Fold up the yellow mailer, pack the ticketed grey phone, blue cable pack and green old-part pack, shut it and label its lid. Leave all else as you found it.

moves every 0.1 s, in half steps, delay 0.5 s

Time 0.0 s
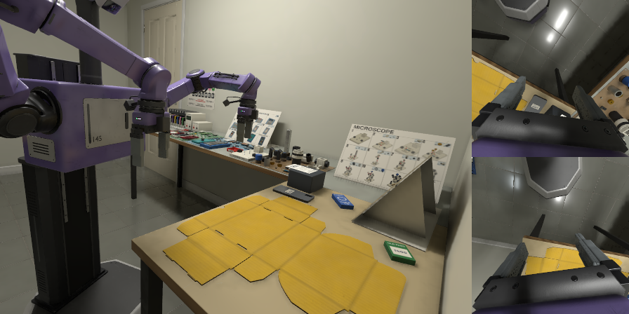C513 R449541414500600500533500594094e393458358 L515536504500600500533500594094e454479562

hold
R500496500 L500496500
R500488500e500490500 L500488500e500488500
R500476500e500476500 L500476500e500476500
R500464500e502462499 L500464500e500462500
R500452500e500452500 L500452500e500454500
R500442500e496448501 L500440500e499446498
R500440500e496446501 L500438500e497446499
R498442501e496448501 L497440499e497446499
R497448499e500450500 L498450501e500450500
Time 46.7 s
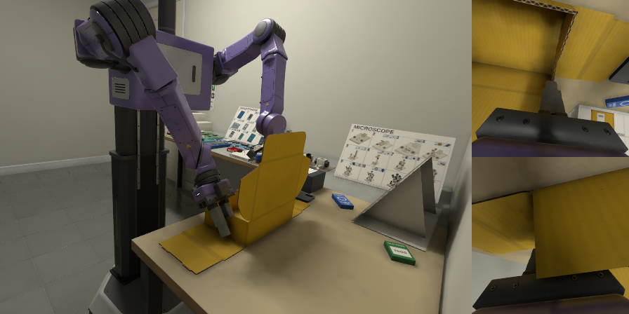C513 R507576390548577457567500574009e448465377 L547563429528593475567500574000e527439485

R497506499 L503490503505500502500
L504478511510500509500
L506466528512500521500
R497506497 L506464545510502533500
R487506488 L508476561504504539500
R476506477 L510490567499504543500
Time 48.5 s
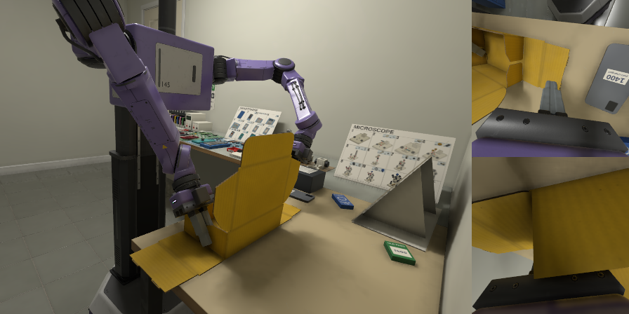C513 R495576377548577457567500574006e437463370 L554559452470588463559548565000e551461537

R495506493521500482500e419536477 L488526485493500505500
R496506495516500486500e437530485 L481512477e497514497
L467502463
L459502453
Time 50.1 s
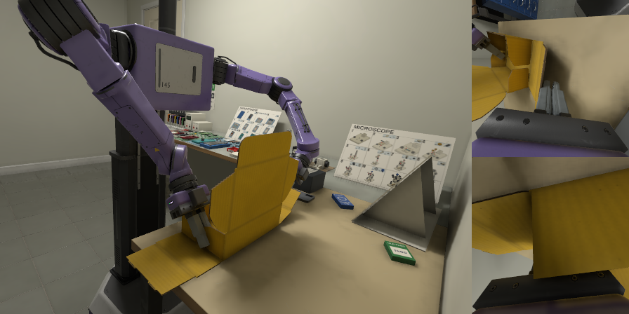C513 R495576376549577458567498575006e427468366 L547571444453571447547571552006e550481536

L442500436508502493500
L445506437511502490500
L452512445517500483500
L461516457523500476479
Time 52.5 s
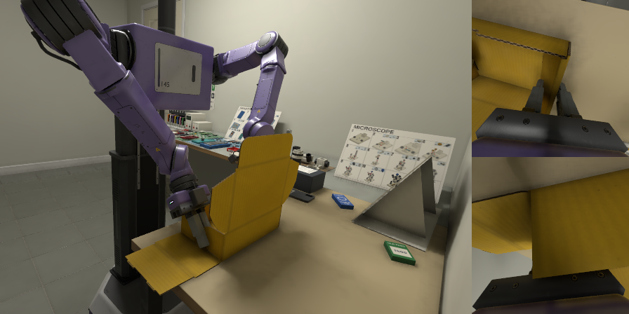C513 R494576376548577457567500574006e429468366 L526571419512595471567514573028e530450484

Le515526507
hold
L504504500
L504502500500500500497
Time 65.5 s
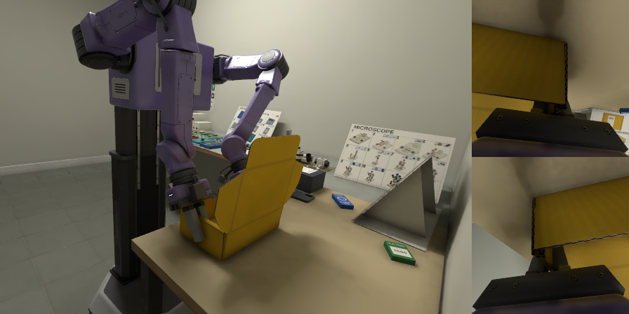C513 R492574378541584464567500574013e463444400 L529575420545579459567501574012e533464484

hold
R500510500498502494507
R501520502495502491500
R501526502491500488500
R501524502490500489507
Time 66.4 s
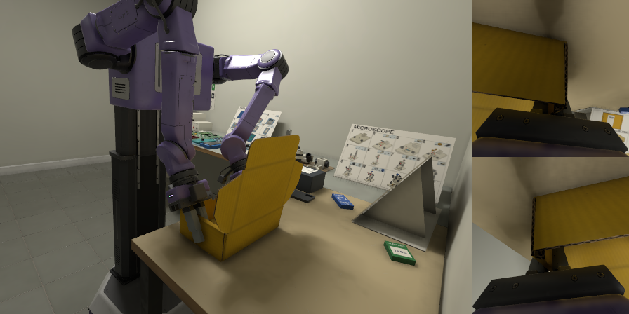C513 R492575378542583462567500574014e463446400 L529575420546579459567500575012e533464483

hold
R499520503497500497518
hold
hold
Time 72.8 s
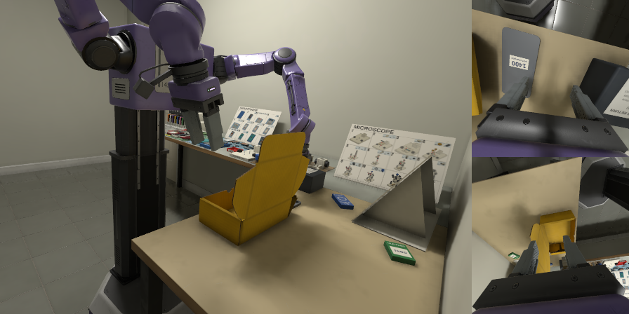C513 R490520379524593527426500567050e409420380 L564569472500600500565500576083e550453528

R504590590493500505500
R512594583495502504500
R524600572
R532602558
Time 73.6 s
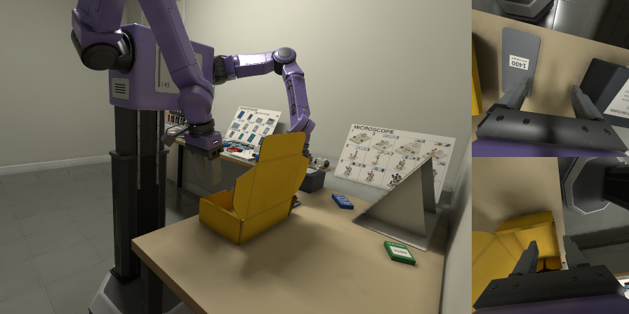C513 R490548410518596519427500568050e440422392 L564569472500600500565500576083e550453528

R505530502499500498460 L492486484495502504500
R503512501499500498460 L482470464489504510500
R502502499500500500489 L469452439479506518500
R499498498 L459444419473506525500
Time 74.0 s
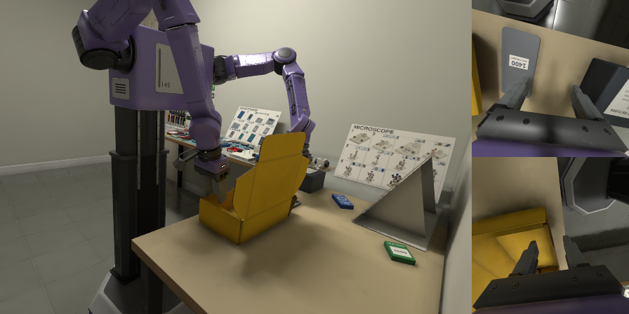C513 R494565418517597519427499569050e456434397 L564569472500600500565500576083e550453528

R493500488 L450454412468506529500e506526521
R484500474 L447470413467504531500e508542516
R471500457 L443490421465504532500e509556514
R463500447 L444502423465502532500e508564510
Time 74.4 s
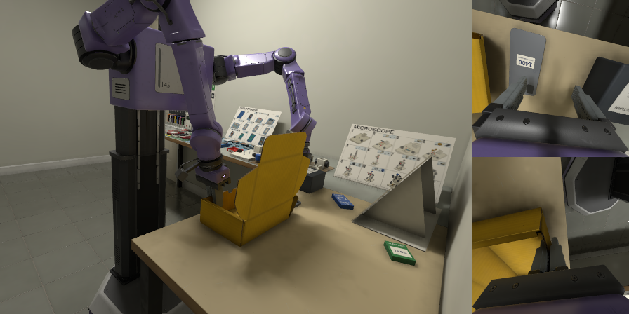C513 R496572420518597519427500569007e460440398 L563566469497600496566505575090e550452528

R461500442 L441510428465500532500
R462500444 L442514430465500532500
R467500452 L443514433467500531500
R477500466 L450514440469500531500
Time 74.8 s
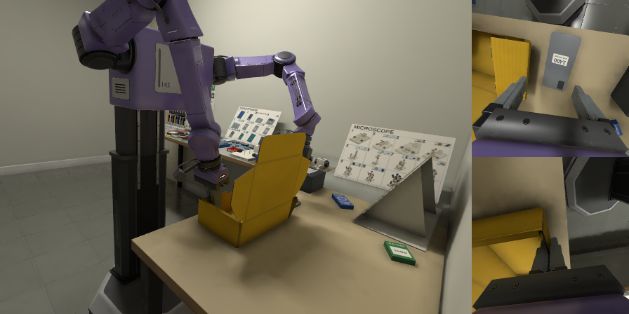C513 R494572417518597519427500568007e459440396 L554559454480596479565529570090e550455532

R487500481 L461510453475498524500
L473508467483498517500
L485504482490498508500
L493502492495500504500
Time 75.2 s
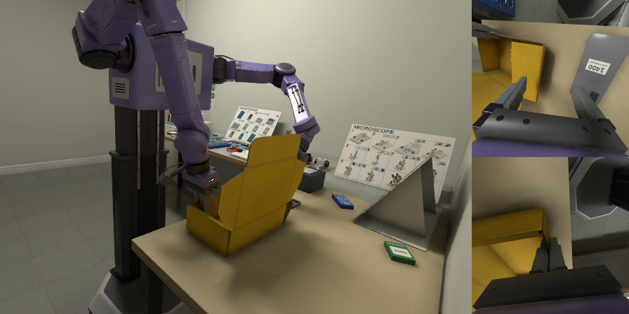C513 R488572407518597519427500569007e452440388 L545560441463584460558554561090e552466532

hold
hold
R500500500
L497502499
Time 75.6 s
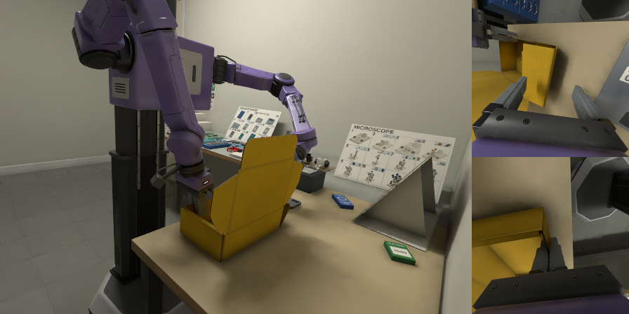C513 R486572404518597519427500568007e449440385 L538562433452572449549569553090e551477531

L487504483
L475506467500502500500
L459504447503502497500
L450502440506502493492e494490438
L449498442514502486500e492468426
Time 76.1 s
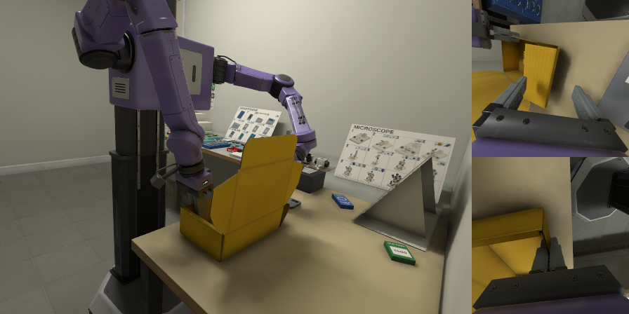C513 R486572404518597519427500569007e449440385 L538562432452571448548571552090e551478531

L455500453522500479472
L471508468527498469500
L485516482527496464490
L498522494523494459500
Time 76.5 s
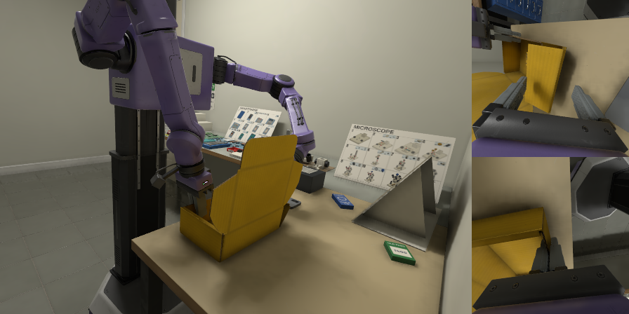C513 R486572404518597519427500569007e449440385 L534563428451571449549571551090e551479526

L504524499520492456491
L506526500515492454500
L506526500512492453500
L506528500506492453500
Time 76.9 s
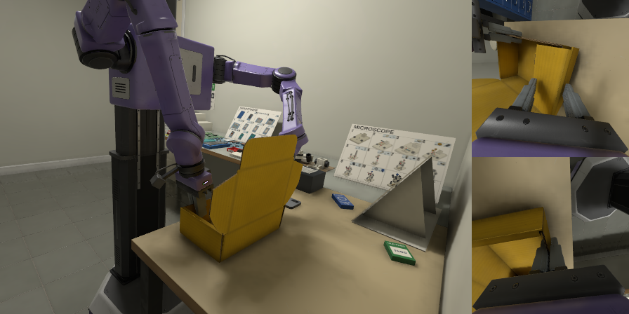C513 R486572404518597519427500569007e449440385 L526563419459581458556559558053e549471511

L509524501503492456500
L509516501501496468500e378468417
L507506502500498483497e445490467
Le508502505
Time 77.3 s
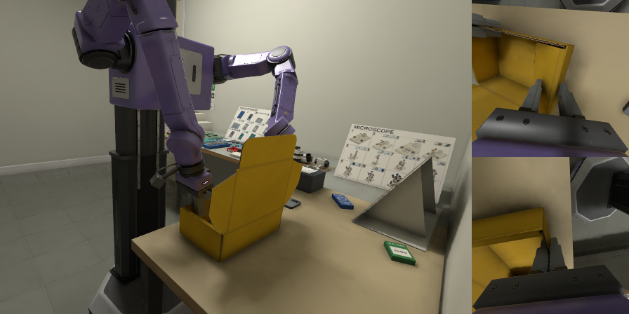C513 R485572404517597519427500569007e449440385 L526567418483593468565535567035e540456494

Le541510523
L501502502e559520534
Le570528545
Le577540553
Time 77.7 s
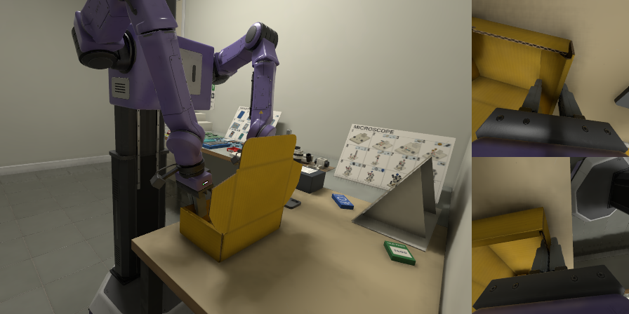C513 R486572404518597519427500569007e449440385 L527571418508595471569516571035e517445474

L502502499500498496496e568544552
L504510500498498482500e528532517
R500500500 L507518502495496468500e489522483
L504524500489498459500e472522465
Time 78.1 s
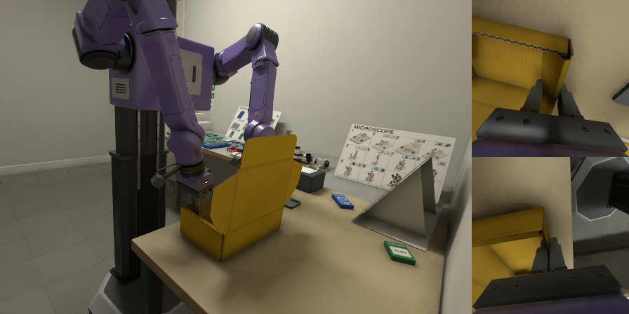C513 R486572404518597519427500569007e448440385 L528571418510595471569514571032e521446476

L501522497485498461500e479530472
L501518497484498469500e486530480
L502512499488498479497e491524486
L503506501493500488500
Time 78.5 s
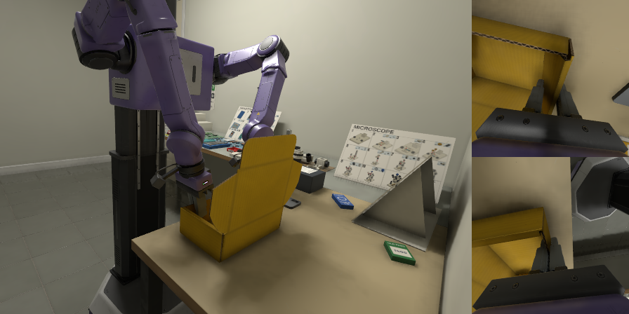C513 R486572404518597519427500568007e448440385 L528572418514595471569512571028e532453484

hold
L501502502
L501502504500500500497
L501498504
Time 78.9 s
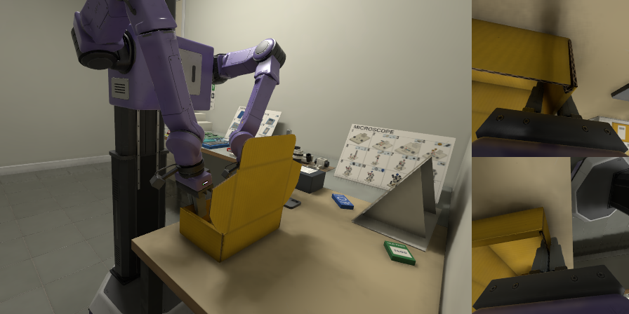C513 R485572404518597519427500568007e449440385 L529576418535587465569502572028e528457479

L504494505500500500490
L504490505500500500490
L501488504500500500493
L501488502500500500493
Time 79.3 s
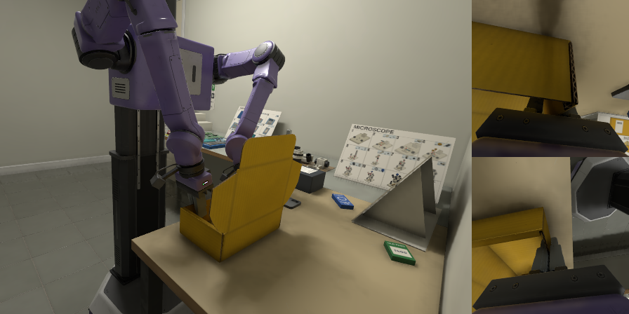C513 R486572404518597519427500568007e449440385 L529576418539584462570500572025e527459478

L499490503498500501494
L498492501
L498494501499502503500
hold
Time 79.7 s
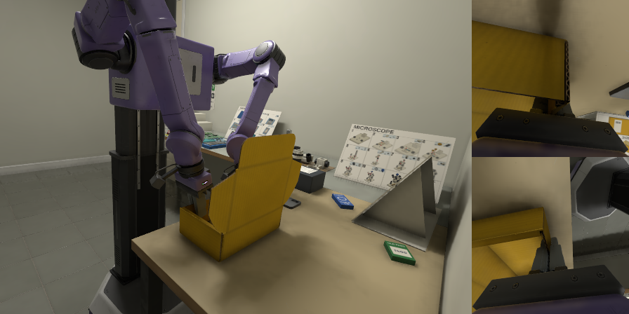C513 R486572404518596520427500568007e448440384 L530576419539584462569500572014e528458479

hold
hold
hold
hold
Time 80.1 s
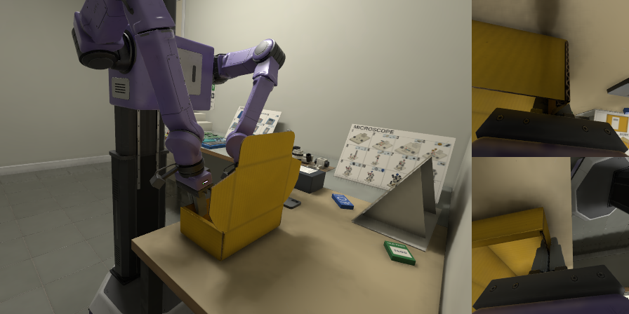C513 R486572404519596520427500568007e447440384 L530574419541583463569499573013e528457479

L499504498492502496507
L501512497486502490500
L503516497482502485500
L506516498481502484500
L504516500486502486507
L503518501490500489500
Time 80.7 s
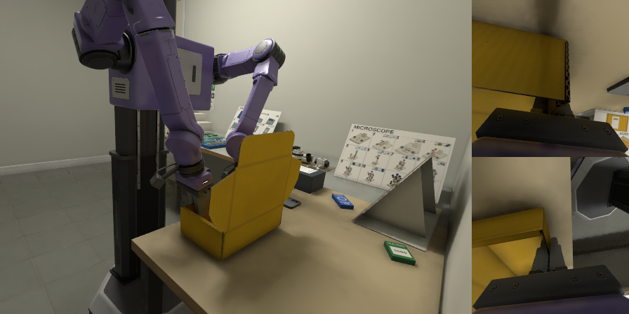C513 R486572404519596520427500568007e447440383 L530574419541583463569498573013e527457479

hold
hold
hold
L501518504495500493516
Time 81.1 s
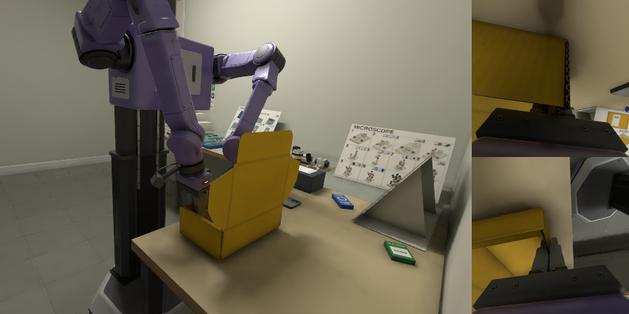C513 R485572404517597518427500569007e449440385 L531575418545578456569500572014e528460479

hold
hold
L503518509501500487500e502526499
L507518512508502480500e502532499
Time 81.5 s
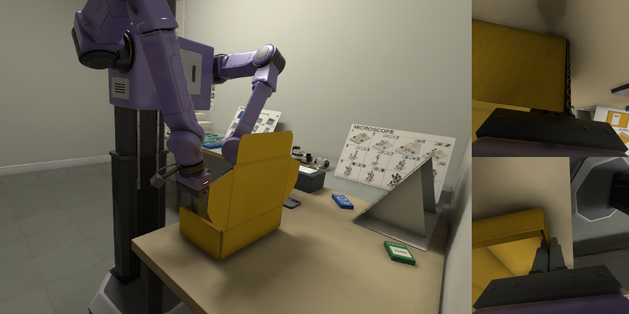C513 R485572404517597518427500569007e449440385 L531575418546577455569500572014e529461479

L507518514514502475500e492532490
L507520514516500475500e483528483
L507520512509500479500e480526480
hold
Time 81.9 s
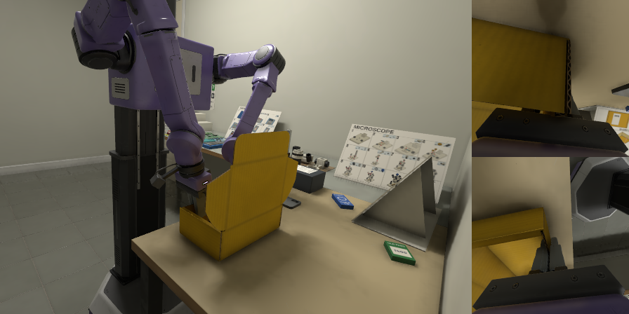C513 R485572404517597519427500569007e449440385 L531575418546577456569500572030e529461479

hold
hold
hold
hold
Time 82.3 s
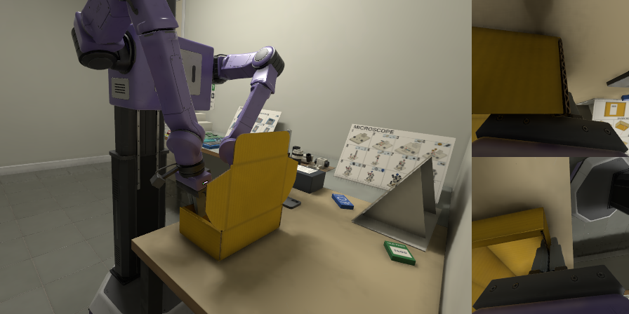C513 R485572404517597518427500569007e449440385 L532575419554576463569486571030e528463478

L498510505493500498516
L495502504488500507500
L492484501481500513500
R502498499500500500538 L491460499479500518500
L491424499483500513500
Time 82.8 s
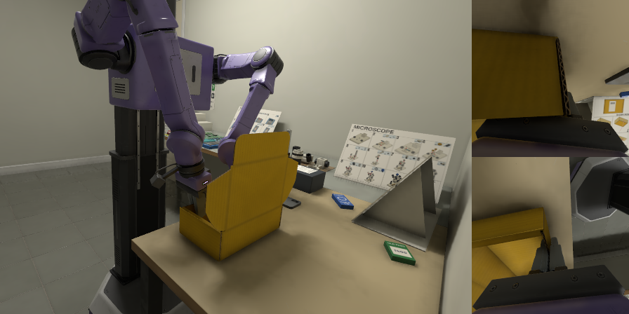C513 R485572404517597519427500569007e449440385 L532575419555575464569484571030e527463477

L493398505493500509540
L500404517503500508540
R497498499 L512430534514500514519
R497482497 L525466550524500523500
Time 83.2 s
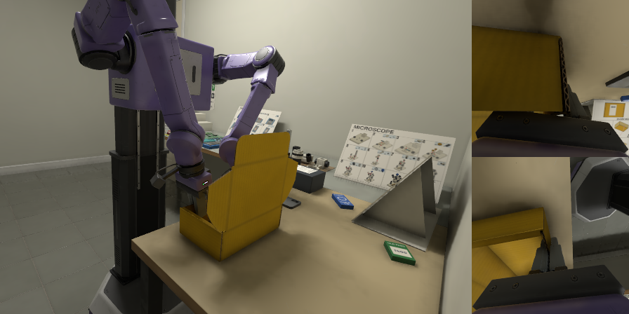C513 R486572404517597519427499568007e449440385 L531575419551577461569490572046e529462479

R498458494 L536488563528498530500
R498426488 L542500572531498533500
R494400479501502497500 L541504577534498534500e519472551
R491388463503502497500 L540504575534498534500e530490557
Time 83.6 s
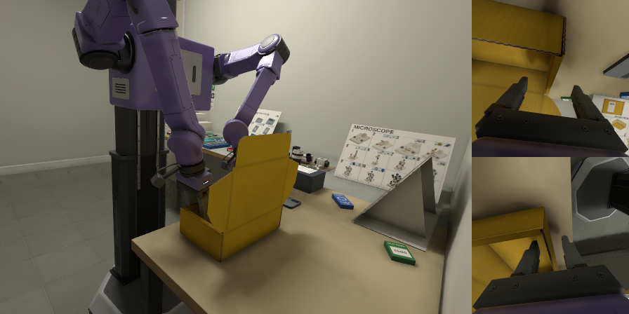C513 R486572404517597519427500568045e449440385 L530560420545578456569500572086e532449486

R489386448507500495500 L540504575532498535500e541512566
R494392436507500495500 L544512578532498535500e550534573
R496396431509500495525 L546524585532500535500e550548573
R501398427506502493500 L545548586527500528500e546560560
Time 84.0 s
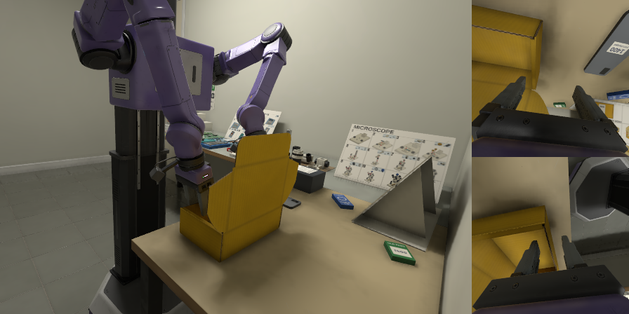C513 R485566403517597519427500568045e445435385 L535556430533589469569500572094e534439495

R505398426508500493500 L542566580518500519500
R509400422506500493500 L534566562
R513402419507500495500 L522552541
R516404417507500495500 L510528520
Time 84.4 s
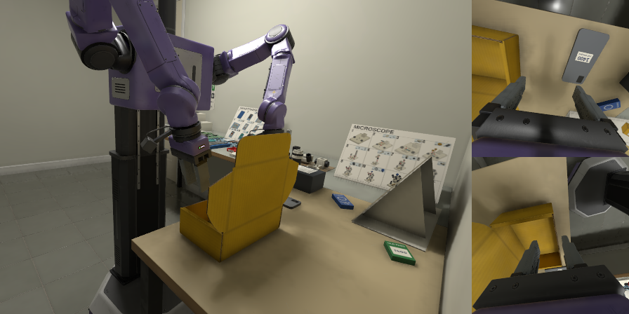C513 R484546395520596521428500569045e427424382 L542556443514598487568500573094e540439506

R520406416507500495500 L505512507500500500500
R523412419506500493500
R524418425506500493500
R519436442
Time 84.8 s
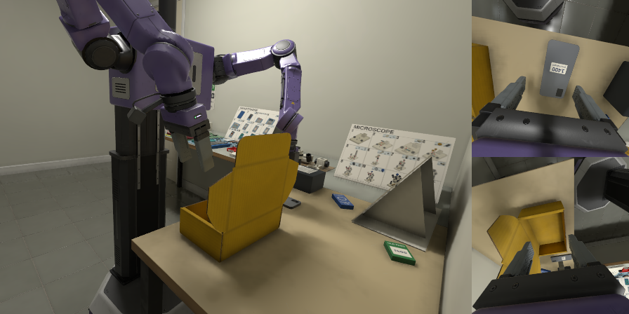C513 R484529383524594525428500569070e409421379 L550566457500600499568500573094e547449515

R513456459
R505478479
hold
hold
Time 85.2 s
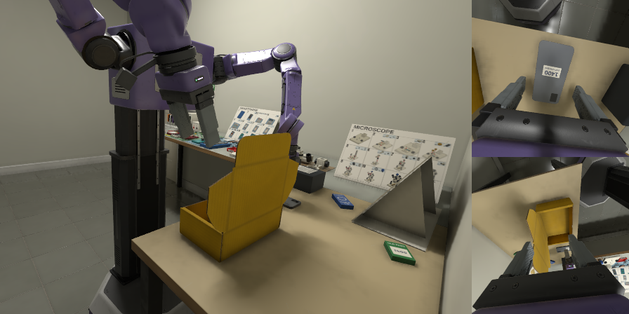C513 R488512368527592528428500569070e403422378 L551569459500600500568500573094e548451515

hold
R500500500 L498512501
L496526501500502500500
L494544502
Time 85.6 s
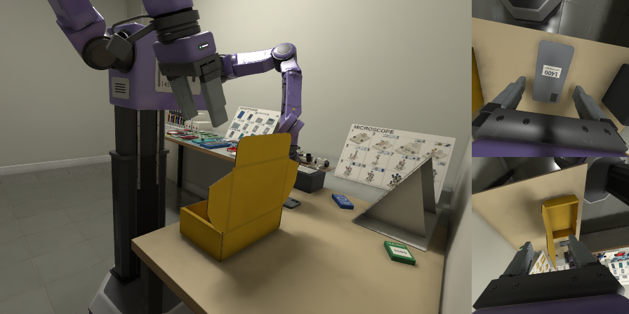C513 R490503360529591530428500569070e404423377 L551569459500600500568500573094e548451515

L496550501500502500500
L498546501
L500534500
L500518500e502516499
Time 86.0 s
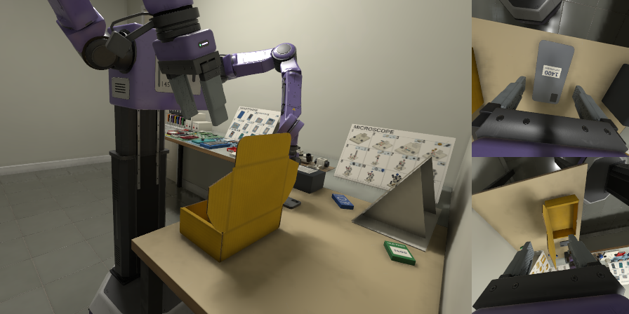C513 R490503360529591530428500569070e404423377 L551570459500600500568500573094e548451515

hold
hold
hold
L500500500
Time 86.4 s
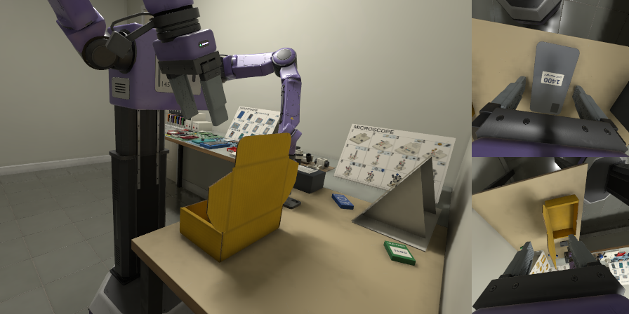C513 R490503360529591530428500569070e404423377 L550578460500600500569500572094e548456512

L500500500500500500460
L500500500500500500460
L500500500500500500460
L500500500500500500490
L500492500500500500490
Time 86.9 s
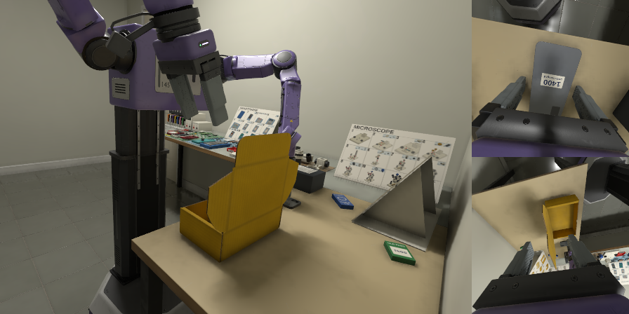C513 R490503360529591530428500569070e404423377 L550580460500600500569500572094e548458511

L500476500500500500490
L494452496
L484430487
L480428480
L480442480e493466505
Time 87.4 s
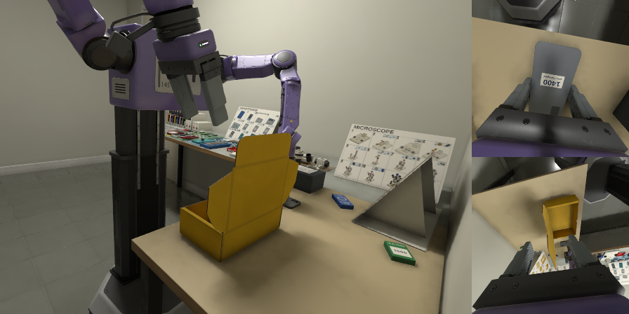C513 R490503360529591530428500569070e404423377 L550580460500600500569500572071e548458511

L486464486
hold
hold
hold
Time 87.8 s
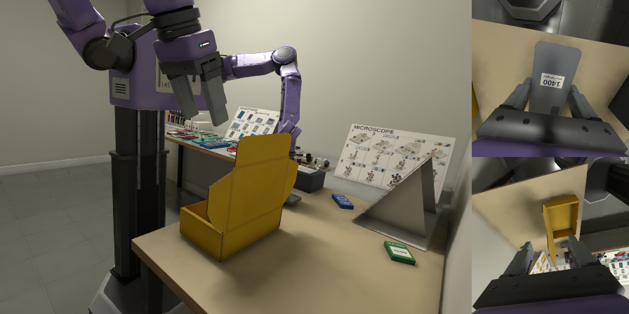C513 R490503360529591530428500569070e404423377 L550575459500600500569500572071e547453513

hold
hold
L497496497500508500500
L495494493500518500500
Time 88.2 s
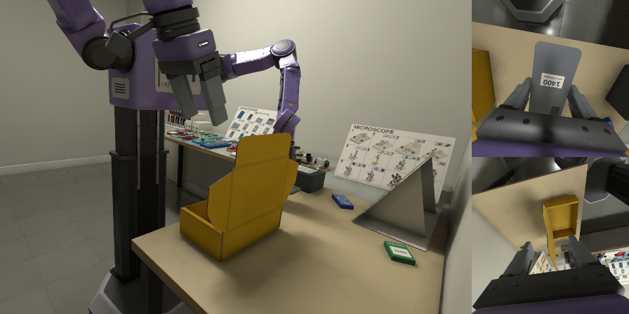C513 R490503360529591530428500569070e404423377 L547565456500600500569500572071e546449513

L491490486500530500500
L487486483500538500500
L486484480500544500500
L486484480500546500500e502508499
L486484480500548500500
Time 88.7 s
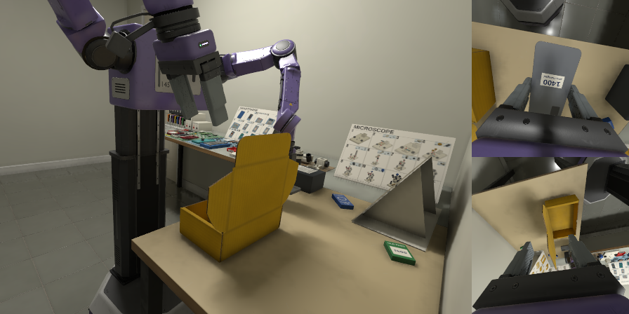C513 R490503360529591530428500569070e404423377 L547565456500600500570500572071e546449513

L486484480500548500500
L485482478500548500500
L483484478500546500500
L483484478500546500500
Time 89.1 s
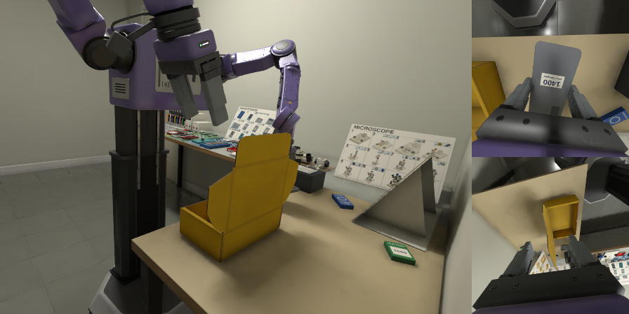C513 R490503360529591530428500569070e404423377 L545563453500600500583500556071e546449513

L483484478500546500500e500508496
L482484475500546500500e500508494
L480486473500546500500e500514489
L477486466500546500500
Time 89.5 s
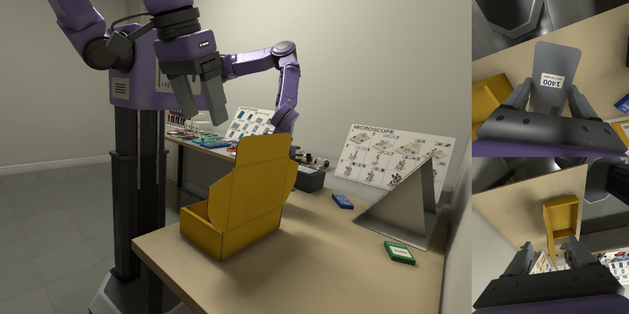C513 R490503360529591530428500569070e404423377 L543561450500600500596500529071e546450512

L470486458500548500500
L460488444500548500500
L448490430500546500500
L436494413498542501500e471524428
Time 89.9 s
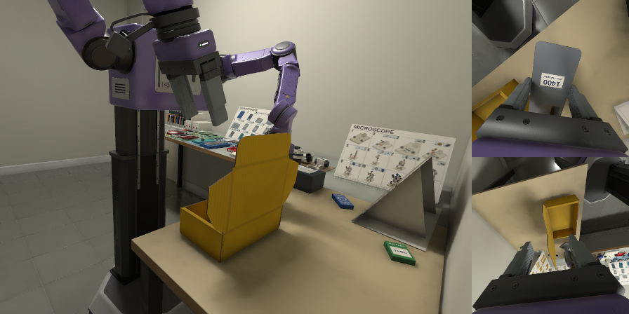C513 R490503360529591530428500569070e404423377 L540558446500600500600500502071e546451511

L425496400498540501500e461528418
L420498393498538501500e452536411
L419498391499536498500e443540410
L421506395499534498500
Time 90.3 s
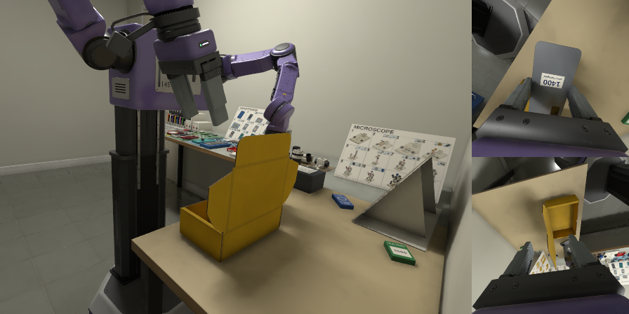C513 R490503360529591530428500569070e404423377 L535556439500600500596500473071e545452506

L427518399497532499500
L443548421498526501500
L463580446498516501500
L483598470497508499500
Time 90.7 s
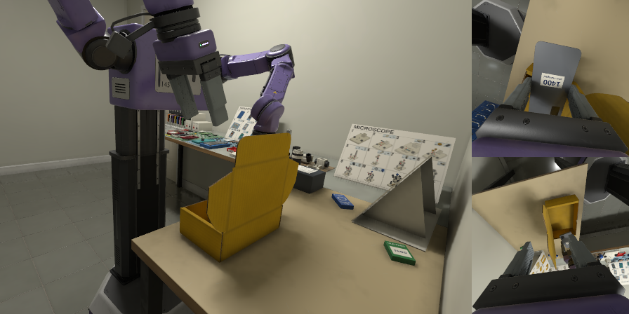C513 R490503360529591530428500569070e404423377 L523555422500600500586501450071e539457492

L496596484e465574479
L502578493497500499500e476562492
L502556499
R500498500 L503532501
